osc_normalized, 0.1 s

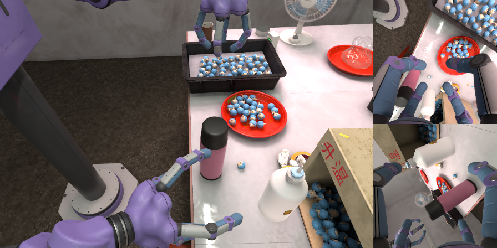R 663 -420 229, 77 49 -41, -63 69 -36, 181, tips 0 -100 179, 100 0 179, 0 100 179, -100 0 179. L 750 15 348, -1 -2 -100, 28 96 -2, 65, tips 0 45 178, 39 0 178, 0 -39 178, -39 0 178. Camera 646 -629 730, -2 65 -76, 100 -2 -4

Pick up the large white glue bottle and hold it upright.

[0.063, 0.011, -0.073, -0.017, -0.114, -0.046, -0.85, 0.000, 0.000, 0.000, 0.000, 0.000, 0.000, 0.000, 0.000, 0.000, 0.000, 0.000, 0.000, 0.003, 0.006, 0.011, 0.008, -0.013, -0.286, 0.34, 0.000, 0.000, 0.000, 0.000, 0.000, 0.000, 0.000, 0.000, 0.000, 0.000, 0.000, 0.000]
